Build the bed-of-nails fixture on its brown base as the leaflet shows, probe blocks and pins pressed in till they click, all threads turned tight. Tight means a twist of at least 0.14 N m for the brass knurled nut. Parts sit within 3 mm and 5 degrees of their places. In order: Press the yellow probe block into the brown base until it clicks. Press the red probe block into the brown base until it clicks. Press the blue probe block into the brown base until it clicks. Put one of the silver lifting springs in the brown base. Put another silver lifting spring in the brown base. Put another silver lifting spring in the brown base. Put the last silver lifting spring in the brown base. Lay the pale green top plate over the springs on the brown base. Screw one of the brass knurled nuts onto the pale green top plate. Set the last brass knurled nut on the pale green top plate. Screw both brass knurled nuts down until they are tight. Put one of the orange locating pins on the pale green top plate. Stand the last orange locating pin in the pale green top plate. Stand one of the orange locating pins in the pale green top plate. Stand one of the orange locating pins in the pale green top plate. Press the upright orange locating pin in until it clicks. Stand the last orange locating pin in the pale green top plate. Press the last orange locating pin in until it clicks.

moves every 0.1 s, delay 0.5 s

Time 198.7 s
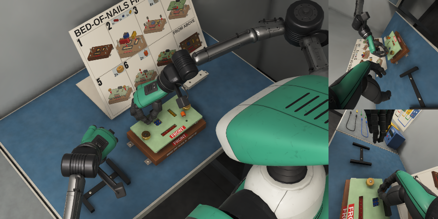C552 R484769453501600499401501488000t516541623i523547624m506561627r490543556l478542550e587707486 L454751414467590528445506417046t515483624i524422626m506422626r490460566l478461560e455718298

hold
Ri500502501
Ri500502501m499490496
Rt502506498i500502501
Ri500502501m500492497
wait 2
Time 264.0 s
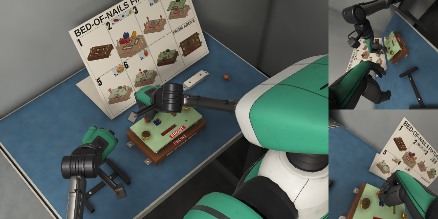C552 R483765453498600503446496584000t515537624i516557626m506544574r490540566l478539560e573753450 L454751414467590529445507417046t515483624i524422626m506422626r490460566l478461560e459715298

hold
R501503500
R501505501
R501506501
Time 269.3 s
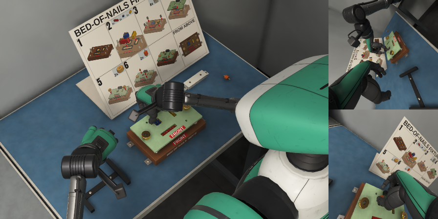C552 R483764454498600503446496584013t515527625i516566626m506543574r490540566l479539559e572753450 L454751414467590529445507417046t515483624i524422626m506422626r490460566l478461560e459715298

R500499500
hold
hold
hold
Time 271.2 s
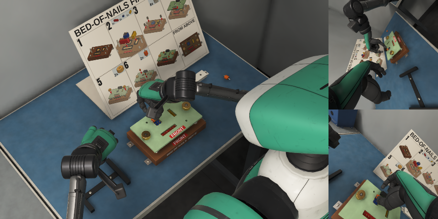C552 R486762454497600502422497563013t515527625i516566626m506543574r490540566l479539559e581753455 L454751414467590529445507417046t515483624i524422626m506422626r490460566l478461560e459715298

R502501500500495501500
R501501500500497500500
hold
R500500500500499500500
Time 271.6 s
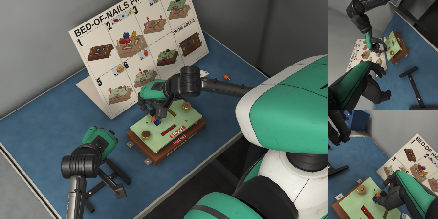C552 R487763454497600502414497551013t515527625i516566626m506543574r490540566l479539559e585752457 L454751414467590529445507417046t515483624i524422626m506422626r490460566l478461560e459715298

hold
hold
hold
hold
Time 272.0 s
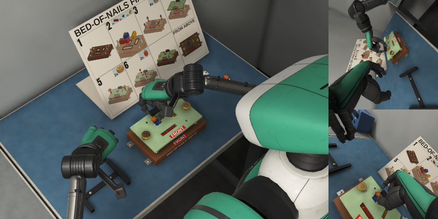C552 R487764454497600502411496546013t515527625i516566626m506543574r490540566l479539559e587752458 L454751414467590529445507417046t515483624i524422626m506422626r490460566l478461560e459715298

hold
R500504500
R500509500
R501511500
R501510500500500499500
R500508500
R500505500
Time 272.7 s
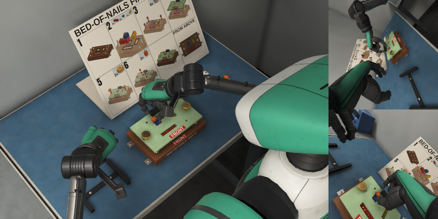C552 R487764454497600502411496545013t515527625i516566626m506543574r490540566l479539559e587752458 L454751414467590529445507417046t515483624i524422626m506422626r490460566l478461560e459715298

R500503500
hold
hold
Rt500505500i500495500
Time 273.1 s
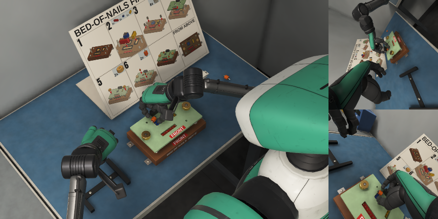C552 R488768454497600502411497545013t515527625i516566626m506543574r490540566l479539559e588753457 L454751414467590529445507417046t515483624i524422626m506422626r490460566l478461560e459715298

R500501500i500494500
Rt500506500i500494500
Rt500506500i500494500
Rt500501500i501494500
Rt500500499i501493499
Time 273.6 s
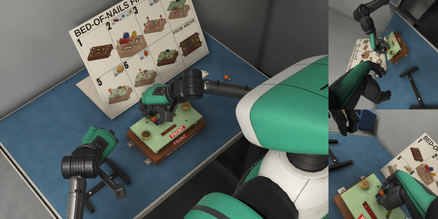C552 R488769454497600502411497545013t515527625i516566626m506543574r490540566l479539559e589753457 L454751413467590529445507417046t515483624i524422626m506422626r490460566l478461560e459715298

Rt500503499i501495500
Rt501509498i501495498
Rt501512498i501493497m500500497r500500498l500500498
Rr500500497
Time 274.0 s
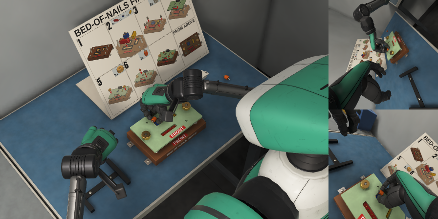C552 R488769454498600502411497545005t515531625i516558626m506543574r490540566l479539559e589753457 L454751413467590529445507417046t515483624i524422626m506422626r490460566l478461560e459715298

Rt501511497m500500497l500500497
Rm500500497r500500497
Rm500500497l500500498
hold
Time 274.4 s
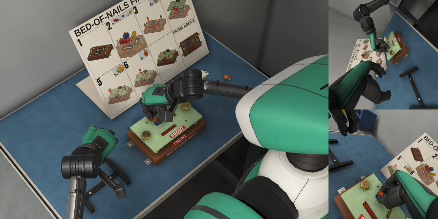C552 R488769454498600502411497545003t515531625i517555626m506544574r490540566l479539559e589753457 L454751413467590529445507417046t515483624i524422626m506422626r490460566l478461560e459715298

Rm500500498r500501498l500501498
R500496501
R501484502500501501500
R504475503500505501500
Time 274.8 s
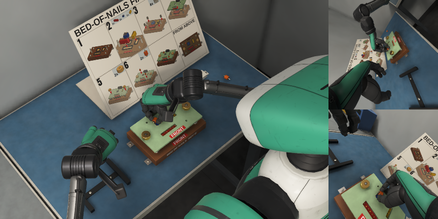C552 R488769454498600502411497545003t515532625i516555625m506544569r490540562l479540556e589753457 L454751413467590529445507417046t515483624i524422626m506422626r490460566l478461560e459715298

R510476506500511500500t501511497i501491497m500501498r499501498l500500499
R514482510500516500500
R516489512500518500500t502512497i502490497m500500497r500501498l500501498
R517493512500519499500
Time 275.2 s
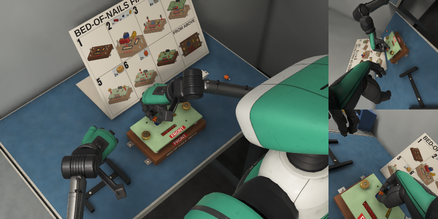C552 R488766455497600502411497546002t515532625i516555626m506544567r491541560l478541554e588753457 L454751414467590529445507417046t515483624i524422626m506422626r490460566l478461560e459715298

R518493512500519499500i502490496m500500498r500501498
R517493512500519500500
R517494512500519500500
R517494512500519499500e499498502
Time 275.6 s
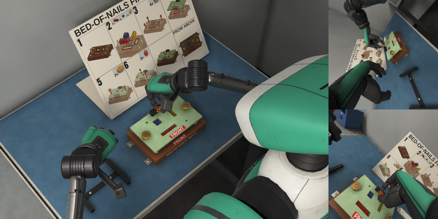C552 R493758458497600502422496563002t515533625i516555626m506545565r490542558l478541553e587752458 L454751413467590529445507417046t515483624i524422626m506422626r490460566l478461560e459715298

R517494512500519499500e499495505
R515494511500519500500e506474527
R515496511500519500500e514446549
R518500514500519499500e516437549
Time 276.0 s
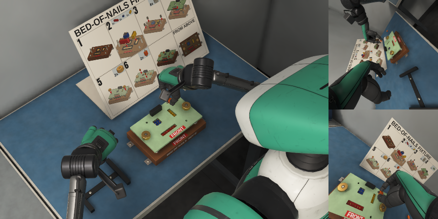C552 R501756464498600502443497582002t515533625i517555625m506545563r490543556l478542551e587753457 L454751414467590529445507417046t515483624i524422626m506422626r490460566l478461560e459715298

R520504514500520499500e513446534
R519508513499520500500e509459521
R517510512499519500500e507467514
R517514512499519499500e505475510
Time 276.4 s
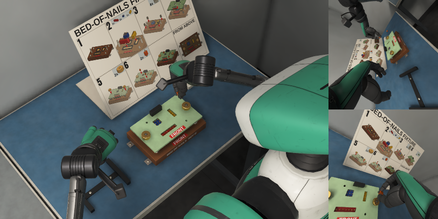C552 R507754468498600503468496595002t515533625i517555625m506545563r490543556l478542551e590741468 L454751413467590529445507417046t515483624i524422626m506422626r490460566l478461560e459715298

R517515512500519500500e504480507
R517516513500519500500i501491497l500500499e504485504
R517515513499519500500e503488503
R517515512499519500500e503491502
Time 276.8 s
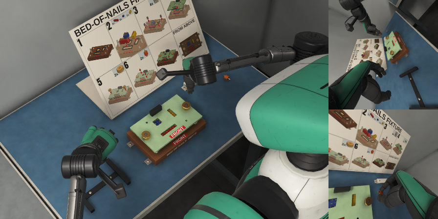C552 R515757474500600504497496600002t515533625i517555625m506545563r490543556l478542551e595722479 L454751414467590529445507417046t515483624i524422626m506422626r490460566l478461560e459715298

R517516512500519499500e502494502
R517516512500519499500e502494501
R517517511500519500500e501494501
R515517510500517500500e501495501
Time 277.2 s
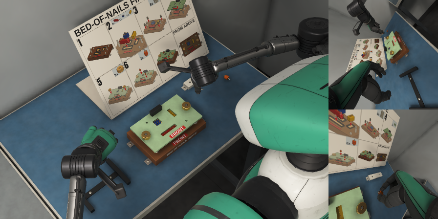C552 R523764480501600503525497597002t515533625i516556626m506545563r490543556l478542551e597715481 L454751414467590529445507417046t515483624i524422626m506422626r490460566l478461560e459715298

R512521508500513500500e500501500
R507521505500508500500
R503516502
R501509500
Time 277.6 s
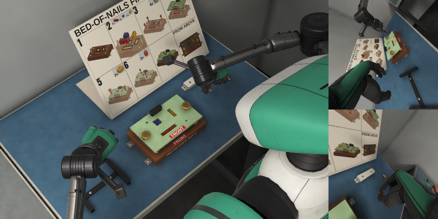C552 R530771485502600503551497586002t515534625i516556626m506545563r490543556l478542551e598713482 L454751414467590529445507417046t515483624i524422626m506422626r490460566l478461560e459715298

R500504500
hold
R500500500
hold
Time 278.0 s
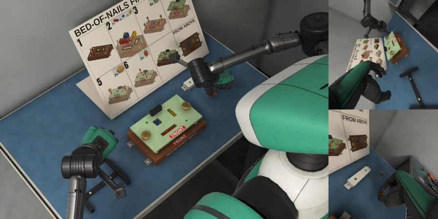C552 R534779487502600503562496578002t515534625i516556626m506545563r490543556l478542551e598714482 L454751414467590529445507417046t515483624i524422626m506422626r490460566l478461560e459715298

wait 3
R500502500
R500504500
R500505499
R500504499
R500503500
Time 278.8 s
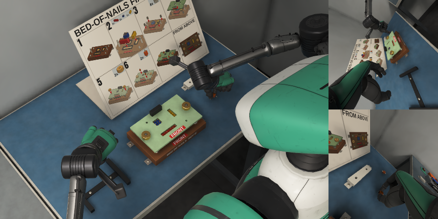C552 R534780487502600503562496578002t515534625i516556626m506545563r490543556l478542551e598714481 L454751414467590529445507417046t515483624i524422626m506422626r490460566l478461560e459715298

R500502500
hold
hold
hold
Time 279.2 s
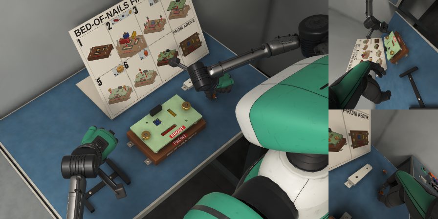C552 R534782487502600503562496578002t515534625i516556626m506545563r490543556l478542551e598715481 L454751414467590529445507417046t515483624i524422626m506422626r490460566l478461560e459715298

Rt501506498i501495498
Rt500501500i500499500
Rt500499500i500501500
Rt500498500i500501500
Rt500498500i500502500
Rt500497500i499503500
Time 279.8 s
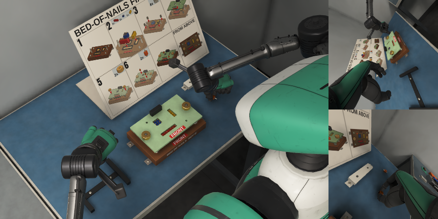C552 R534783487502600503562496578002t515533625i516556626m506545563r490543556l478542551e597716481 L454751414467590529445507417046t515483624i524422626m506422626r490460566l478461560e459715298

Rt500493500i499509500m500500502r500500503l501499503
Ri499510500m500499507r500499504l500499503
Rm500500505r500498507l501498506
Rm500500503l500499503
